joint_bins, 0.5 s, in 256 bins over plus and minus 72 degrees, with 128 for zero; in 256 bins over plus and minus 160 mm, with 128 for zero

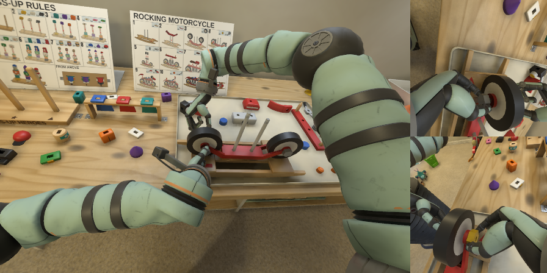R joints 125 49 -136 63 -43 103 112, 539 -214 96, -80 -11 -58, 29 78 -55, 11, tips 12 22 104, 13 55 105, 5 37 53. L joints 85 13 -68 110 52 -98 -93, 472 -191 94, 69 -73 -4, -6 -11 99, 8, tips 14 -25 104, 13 -54 105, 6 -37 53. Torso joints 117. Base. Head -25 31. Camera 236 -39 455, 58 -36 -73, -40 -91 13

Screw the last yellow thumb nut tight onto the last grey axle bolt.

119 108 138 105 75 170 140 0 128 128 128 128 128 128 128 128 128 150 111 118 108 171 69 129 0 128 128 128 128 128 128 128 128 127 128 128 128 128 128 128
